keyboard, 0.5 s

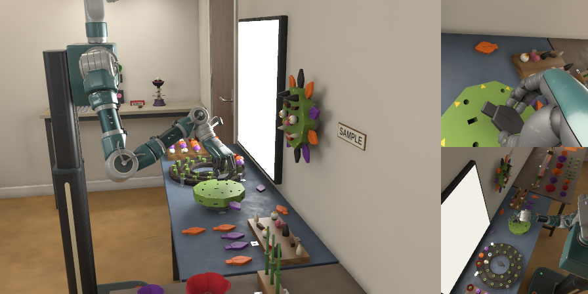R 6 507 1375, 0 100 1, 78 0 -63, 31, tips 15 22 124, 24 69 125, 6 68 125, -10 41 57, -22 42 52. Base. Camera 626, 0 28 96, 100 1 0

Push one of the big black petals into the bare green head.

> a103 f2 s22 e27 x14 thumb -1 0 0 ring 0 2 -1
